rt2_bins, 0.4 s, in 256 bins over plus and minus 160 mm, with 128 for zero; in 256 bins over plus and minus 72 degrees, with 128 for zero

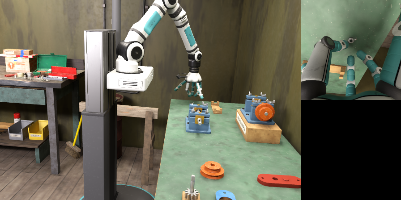R 412 332 67, 1 0 -100, 66 75 0, 27, tips 0 -21 146, 113 -36 129, 13 18 147, -13 18 147, -108 -35 134. Base. Camera 339 -1459 528, -11 96 -28, 99 12 4

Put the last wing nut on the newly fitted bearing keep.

0 128 128 119 128 128 128 211 128 128 128 128 128 128 128 128 128 128 128 128 128 128 128 128 128 128
